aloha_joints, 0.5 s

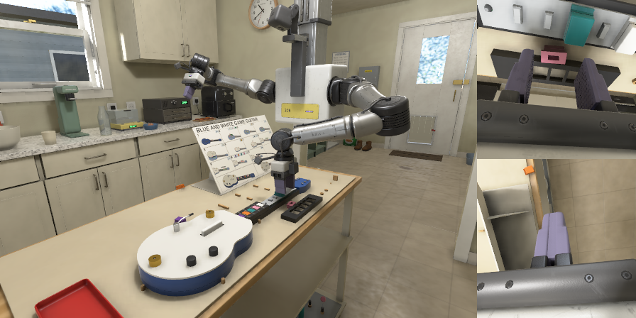R joints 135 72 -116 121 88 -76 -138, 479 -361 398, 52 2 -85, 10 -99 4, 0. L joints 79 43 -99 108 75 -81 162, 479 198 81, 0 7 -100, -100 -8 0, 49. Torso joints 399. Base. Camera 1206 703 436, -68 -69 -27, -71 71 -3
[1.373, 0.746, -1.725, 1.882, 1.317, -1.408, 2.827, 0.52, 2.357, 1.252, -2.021, 2.113, 1.531, -1.329, -2.402, 0.00, 0.399, 0.000, 0.000, 0.000]

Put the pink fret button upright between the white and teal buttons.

[1.333, 0.717, -1.770, 1.833, 1.246, -1.429, 2.835, 0.52, 2.357, 1.252, -2.021, 2.112, 1.531, -1.330, -2.402, 0.00, 0.399, 0.000, 0.000, 0.000]
